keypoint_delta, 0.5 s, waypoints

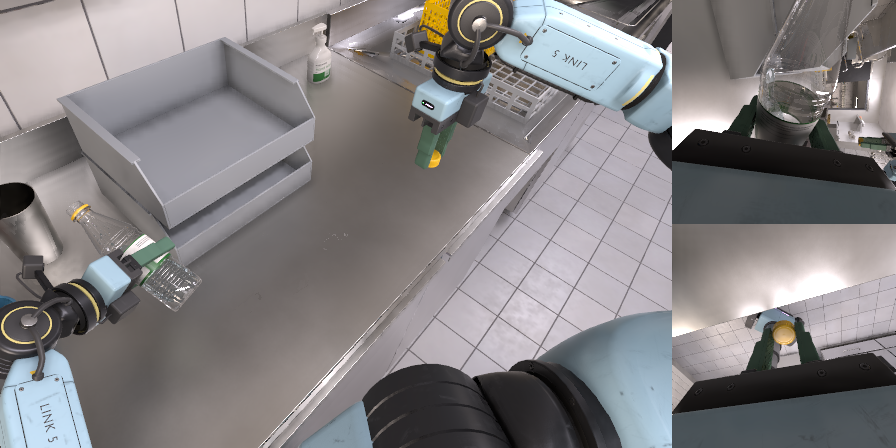R 181 396 493, 0 100 -1, 69 0 72, 30. L -226 560 391, 41 36 84, 53 -84 10, 61. Camera 698, 7 75 65, 100 -10 0

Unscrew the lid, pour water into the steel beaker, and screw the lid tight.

R500500500506500507495500495 L618519506527495478506464520
